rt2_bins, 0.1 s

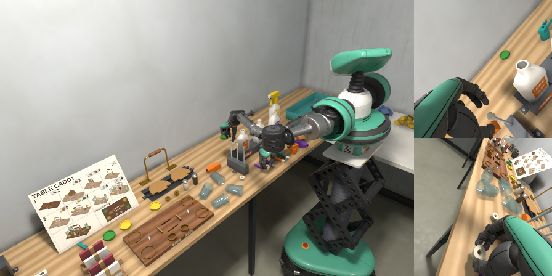R 322 256 56, 1 1 -100, 26 97 1, 19, tips 15 28 124, 25 62 126, 6 62 125, -10 41 62, -21 40 56. L 523 342 205, 0 1 -100, -96 27 0, 34, tips 15 -22 125, 24 -70 126, 6 -73 125, -10 -40 66, -21 -39 59. Base. Camera -483 1370 1100, 65 -55 -52, -68 -73 -7

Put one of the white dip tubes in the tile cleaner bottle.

0 137 113 137 128 128 128 245 128 128 128 128 128 128 128 128 128 128 128 127 128 128 128 128 128 124 128 128 128 184 128 127 128 128 129 128 128 129 128 128 128 128 128 128 128 128 128 128
